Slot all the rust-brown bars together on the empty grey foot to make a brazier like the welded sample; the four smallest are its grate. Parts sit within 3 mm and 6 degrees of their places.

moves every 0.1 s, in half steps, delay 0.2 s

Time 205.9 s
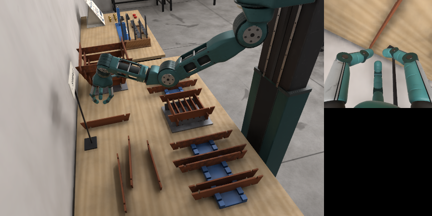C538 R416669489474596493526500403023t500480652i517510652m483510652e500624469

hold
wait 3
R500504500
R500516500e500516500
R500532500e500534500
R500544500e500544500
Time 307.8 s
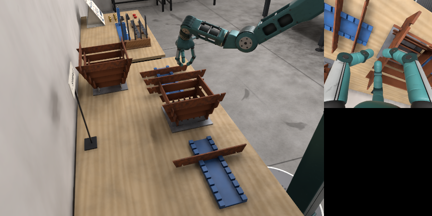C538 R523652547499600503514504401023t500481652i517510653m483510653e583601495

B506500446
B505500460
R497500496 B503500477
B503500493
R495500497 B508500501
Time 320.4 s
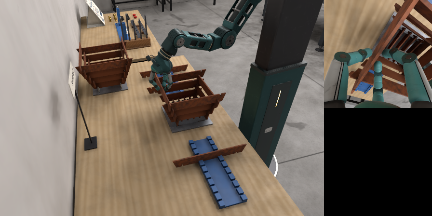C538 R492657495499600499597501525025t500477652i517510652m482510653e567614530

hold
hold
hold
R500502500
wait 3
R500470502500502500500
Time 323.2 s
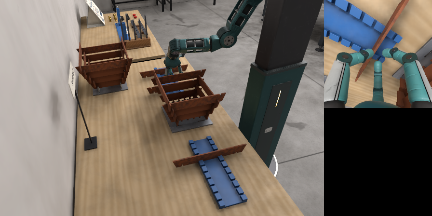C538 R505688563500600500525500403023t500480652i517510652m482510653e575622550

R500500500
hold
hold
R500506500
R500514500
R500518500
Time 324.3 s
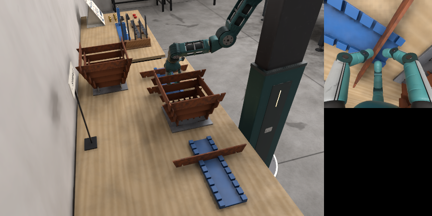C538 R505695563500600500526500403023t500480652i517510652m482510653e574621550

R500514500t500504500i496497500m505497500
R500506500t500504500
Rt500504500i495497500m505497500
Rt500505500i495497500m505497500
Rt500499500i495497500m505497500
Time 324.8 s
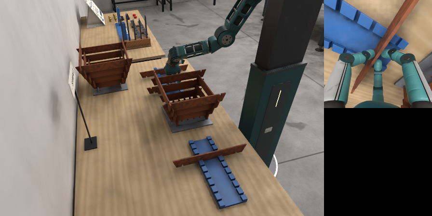C538 R505698563500600500526500403015t500484652i514508653m487508653e572621550

Rt500498500i495497500m506497500
Ri495497499m501499499
Ri495497500
Rt500511495i488493492m513493491
R500500502t500520489i477487482m525486482
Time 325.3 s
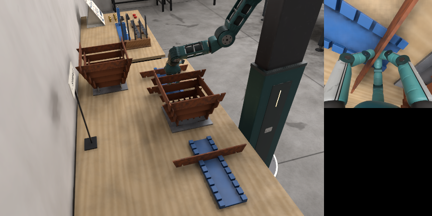C538 R505698563500600500526500403007t500483653i508504653m492505653e572621550

Rt500527484i470483472m532482473
Rt500525485i471483473m530483474
R500494500m529483475
R500472500
R500440500
R502408498500498502500
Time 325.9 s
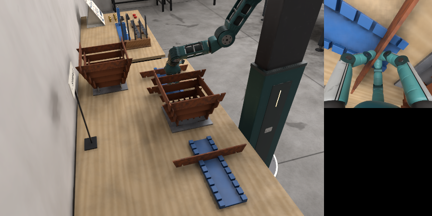C538 R505699563500600500526499403001t500486652i505503652m495503651e573621550

R507386495500496500500
R513376492500490500500
R520378487502484500500
R533384477502474500500
R544392470500464500500
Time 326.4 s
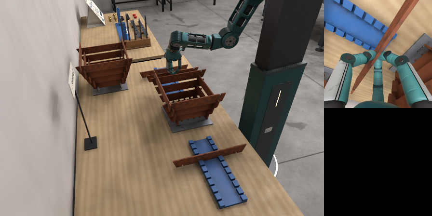C538 R507674562499600500529500404000t500486652i505503652m495503651e578623551

R555410462500456500500
R564426455502448500500
R568440450502444500500
R567450448502442500500
R567464446502440500500
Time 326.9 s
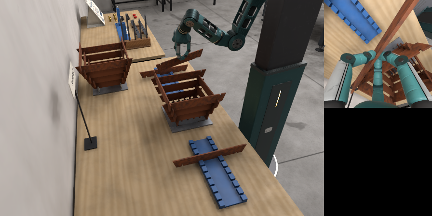C538 R519648553498600500561501421000t500486652i505503652m495503651e586626549

R567478442500438500500
R566492440500438500500
R563500443500442500500
R555508448500448500500
R546512455498456500500
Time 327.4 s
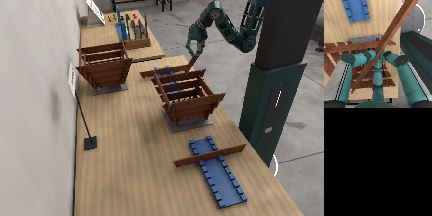C538 R538640539497600501594503466000t500486652i505503652m495503651e600629549

R532520467498470500500
R519522477498482500500
R509514489
R502502498500498500500
hold
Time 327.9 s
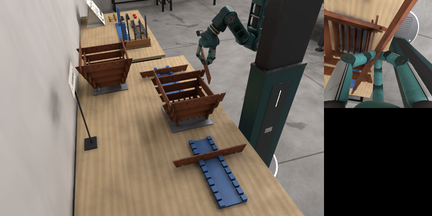C538 R549645528497600500600503500000t500486652i505503652m495503651e612630554

hold
R500496500498500500500 B500500501
B500500511
R502496500 B500500528
B500500545
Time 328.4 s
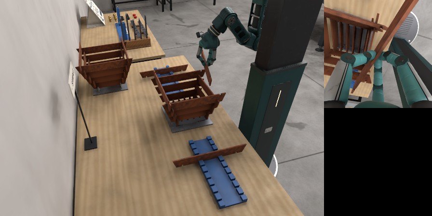C538 R549646528497600500600503501000t500486652i505503652m495503651e613630554

B500500556
R500496498 B500500559
B500500553
B500500541
B500500523
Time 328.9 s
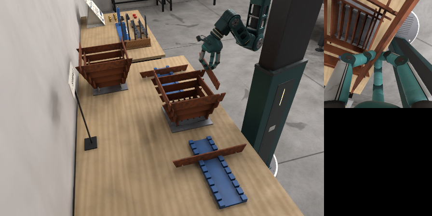C538 R551646516497600499598503518000t500486652i505503652m495503651e610630553

hold
hold
hold
hold
hold
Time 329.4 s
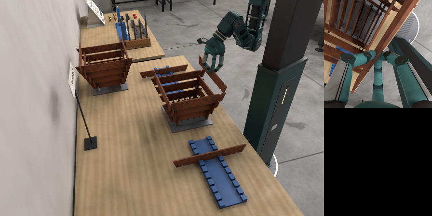C538 R553646511497600499597503526000t500486652i505503652m495503651e608630552

R500510502
R501522504
R501516504502500500500
hold
hold
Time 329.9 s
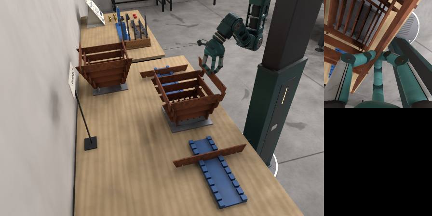C538 R553649511497600499597503525000t500486652i505503652m495503651e610629554

hold
hold
R500500500498500498500
R500506500
R500510502500500498500
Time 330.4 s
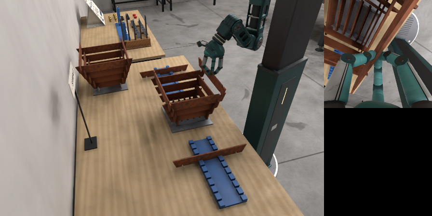C538 R553649511498600500597502525000t500486652i505503652m495503651e610629554

R502510500
R500512500
R498514502
R502508500
R507502495
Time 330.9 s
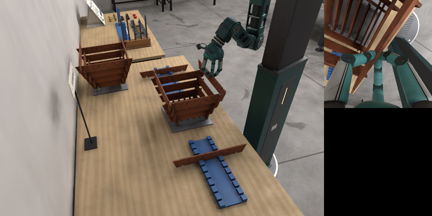C538 R552654511499600499597501525000t500486652i505503652m495503651e612629556

R502500498
R496500501
R498502500
R504500501
R504504501
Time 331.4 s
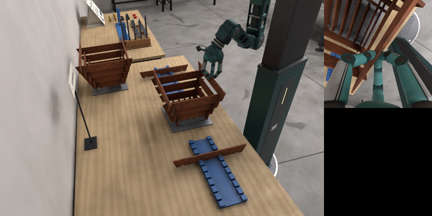C538 R552655511499600499597501525000t500486652i505503652m495503651e612629556

R500506500
R500504500
hold
hold
R502502500t500513493i484491488m516491489
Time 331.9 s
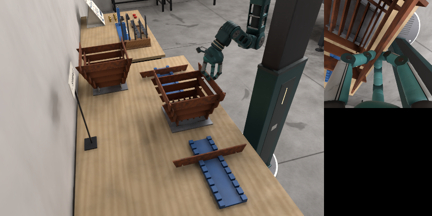C538 R553657511499600499597501525000t500486652i505503652m495503651e613629557

Rt500500501i499500500m501500500
Rt500499500i501500500m499500500
Rt500499500i501501500m499501500
R500502500t500499499i501501499m499501499
Rt500498499i502501499m498501499
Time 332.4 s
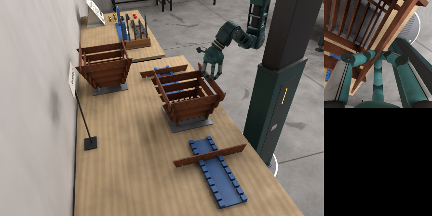C538 R553657511499600499597501525004t500484653i507504653m493504652e613629557

Rt500494499i508505499m492505500
Rt500493500i510506500m491505501
Rt500496501i508504501
Rt500501501
Rt500503501
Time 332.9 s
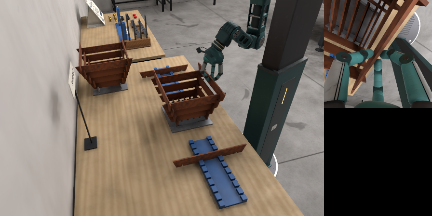C538 R553657511499600499597501525018t500478652i513508651m487508651e613629557

Rt500503500
hold
hold
R498470502
R493444511500504500500
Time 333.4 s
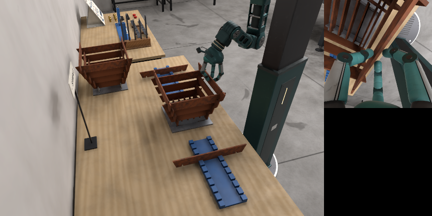C538 R553657511499600499597501525023t500480653i517510652m483510652e613629557

R472446544500520500500
R451464582500536500500
R441478601500546498500
R436486608502550498500
R435494610504548499500
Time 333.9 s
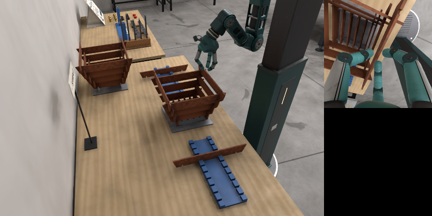C538 R546646523499600498600501507023t500480652i517510652m483510652e609630552

R435500610504548501500
R434508608502550502500
R434516608502550500500
R436524608502548500500
R436530606502548502500
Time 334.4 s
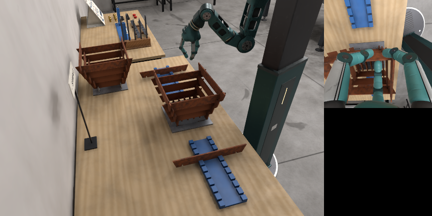C538 R528646553499600499592500461023t500480652i517510652m483510652e598629550

R436538606502548500500
R438544604502546500500
R439550601504546501500
R441556599504546501500
R443560597502544502500
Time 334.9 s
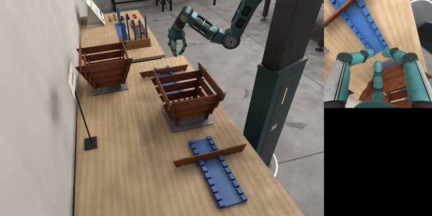C538 R511656582500600499567499425023t500480652i517510652m483510652e582626555

R445560595502542502500
R451556584502538502500
R459552568502530502500
R470544547502520502500
R482536527502514502500
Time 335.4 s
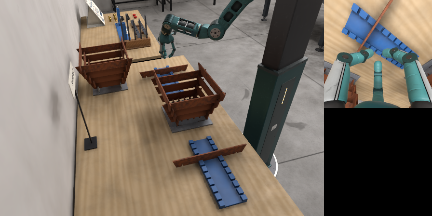C538 R496671606500600499534499406023t500480652i517510652m483510652e565618566

R493522511
hold
hold
hold
hold
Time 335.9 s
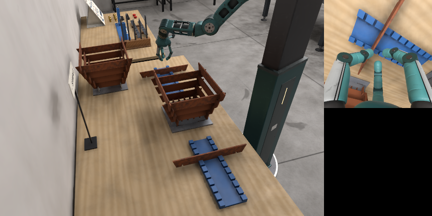C538 R493678611500600500525500403023t500480652i517510652m483510652e558612570

hold
R498500498
hold
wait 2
R500506500
R500518500e498516500
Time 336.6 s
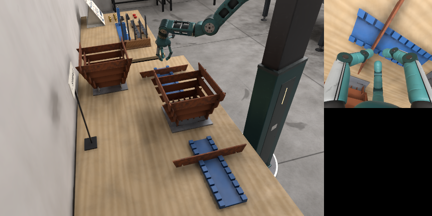C538 R493678611500600500526500403023t500480652i517510652m483510652e558612570

R500534500e498532500
R500544500e498540500
R500542502e498538500
R500534500e500538500
R500518500e500530500
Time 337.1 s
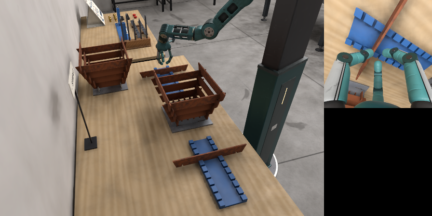C538 R493686611500600500526500403023t500480652i517510652m483510652e558618570

hold
hold
hold
hold
R500514500
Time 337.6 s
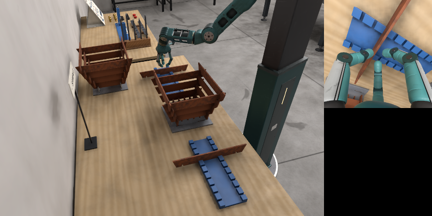C538 R493689611500600500526500403023t500480652i517510652m483510652e558623570

R500526500
R500530500
R500530500
R502526500
R502520500500500500500t500503500i498499500m502499500
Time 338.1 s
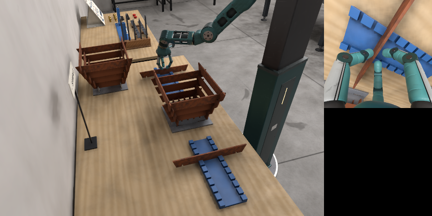C538 R492694611500600500526500403023t500480652i517510652m483510652e557623570

R500514500t500505500i496498500m504498500
Rt500505500
R500502500t500505500i496497500m504498500
Rt500505500i496497500m504498500
Rt500501500i496497500m504498500
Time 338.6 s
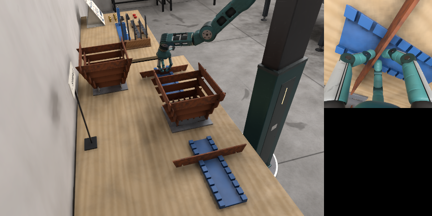C538 R493698611500600500525500403015t500485653i514508652m486508652e556621571

Rt500499500i495497500m500500501
Rt500499499i495497499m499500500
Ri494497499
Ri494497499
Rt500511495i487493492m513492493
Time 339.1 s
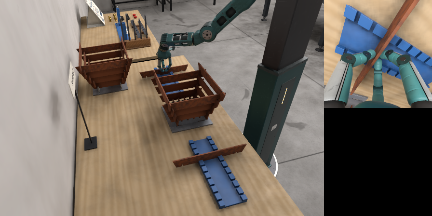C538 R493699611500600500526500403010t500485653i509505653m488507653e556622571

Rt500521489i477487482m525486483
Rt500528483i470483472m530482475
Rm526485477
Ri472484474m526485478
R498496500
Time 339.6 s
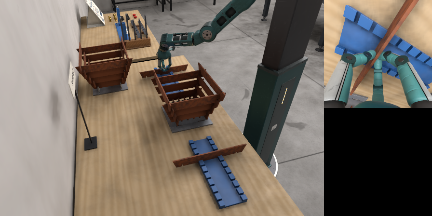C538 R493699611500600500525500403001t500487652i505503651m494503649e556622571

hold
R498496500500500500500
hold
R500496500
hold
R500482500
R500458500
R500444500
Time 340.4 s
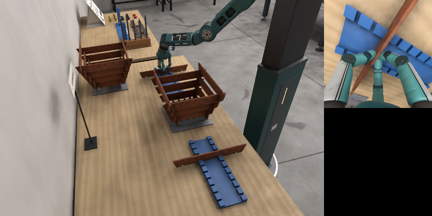C538 R493699611500600500525500403001t500487652i505503651m494503649e556622571

R502442500
R504456499
R500478500
hold
hold
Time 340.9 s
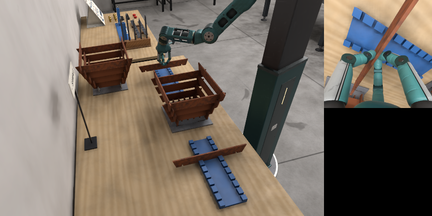C538 R493687611500600500526500403001t500487652i505503651m494503649e558624570

hold
B498500499
B491500495
B480500490
B470500484
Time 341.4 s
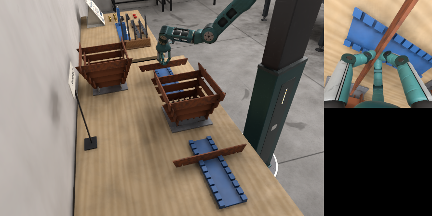C538 R493687611500600500525500403001t500487652i505503651m494503649e558623570

B461501479
R505490495 B453501474
B446501472
B441502469
R502496498 B436502465
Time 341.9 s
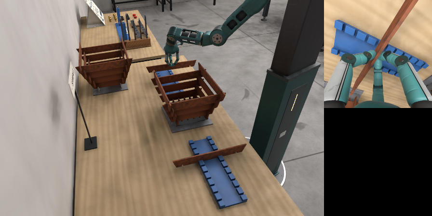C538 R508687604500600500519500402001t500487652i505503651m494503649e570623559

B434502465
B433502465
B433502465
B436502467
B440502468
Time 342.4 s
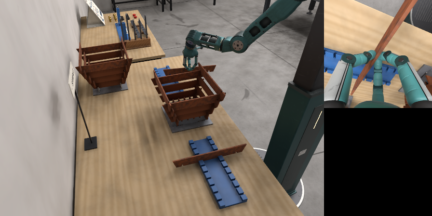C538 R539687586500600500505500400000t500487652i505503651m494503649e597624529

B446502471
B453501475
B461501481
B469501484
B479501489
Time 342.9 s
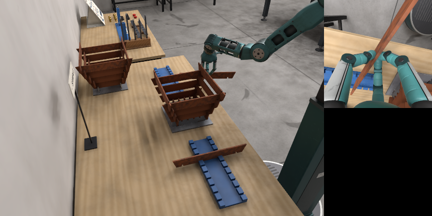C538 R560687570500600500494500400000t500487652i505503651m494503649e609624511

R498496502 B490500496
hold
hold
hold
hold
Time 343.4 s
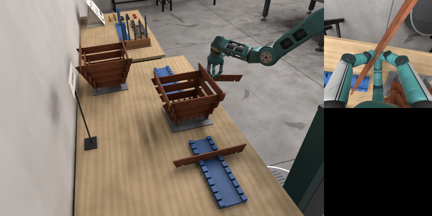C538 R566687564500600500491500400000t500487652i505503651m494503649e614624503

hold
R497464494
R489434493500498500500
R472408490500494500500
R459394481500492500500
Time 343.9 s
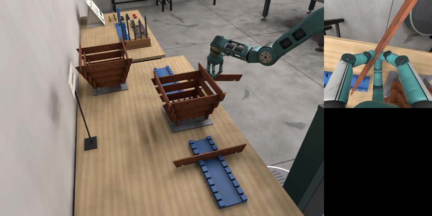C538 R566685564500600500491500400001t500487652i505503651m494503649e614624503

R446386473502490500500
R437388466502488500500
R430392463502486500500
R424398460500486500500
R417412455500484500500
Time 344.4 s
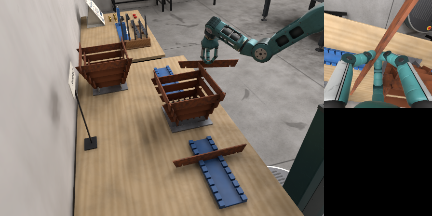C538 R554658559500600501499501400000t500487652i505503651m494503649e605618503

R410426446502482500500
R402452437502482502500
R400476435502482502500
R411498440500482502500
R426512448500486502500
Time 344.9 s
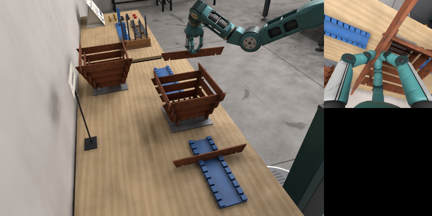C538 R530637545500600502514502401000t500487652i505503651m494503649e588603500

R453524466502492502500
R478528485502496502500
R495518495500498502500
hold
hold
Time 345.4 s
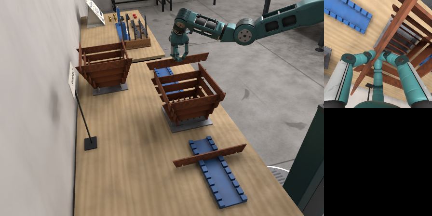C538 R513642533500600503525503403000t500487652i505503651m494503649e580593493

hold
hold
R502496500
hold
hold
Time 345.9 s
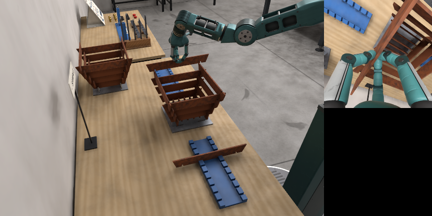C538 R513643533499600503526503403000t500487652i505503651m494503649e580594493

hold
R502500500
R502506500
R502510500
R500508500
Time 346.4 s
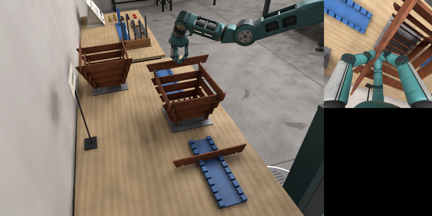C538 R513644533499600503526503403000t500487652i505503651m494503649e580594493

R500510502
R498510502
R504506499
R510500497
R506500499
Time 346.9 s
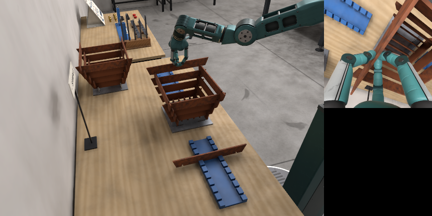C538 R513648534499600503526503403000t500487652i505503651m494503649e580594494

R500500502
R500500498
R501500496
R499502496
R502506498
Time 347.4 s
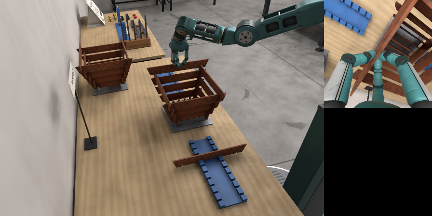C538 R513650534499600503525503403000t500487652i505503651m495503649e581595494

R502502498
hold
hold
R502500498498500500500t500514493i484491489m514492491
Rt500499500i499500500m501500500
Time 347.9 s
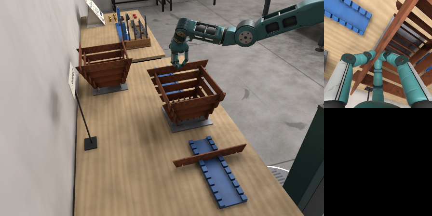C538 R513651534499600503526503403000t500487652i505503651m495503649e581595493

Ri501500500m499500500
Rt500499500i501501500m499501500
Rt500499499i501501499m499501499
Rt500499499i502501499m498501499
R502500500t500495499i508505500m494504501
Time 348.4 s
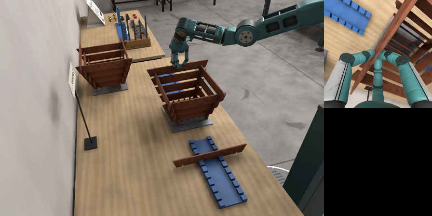C538 R513651533499600502526502403006t500483653i507504652m492504650e581594494

Rt500494500i509505501m493504502
Rt500496500m493504502
Rt500501500
Rt500503500m497502501
hold
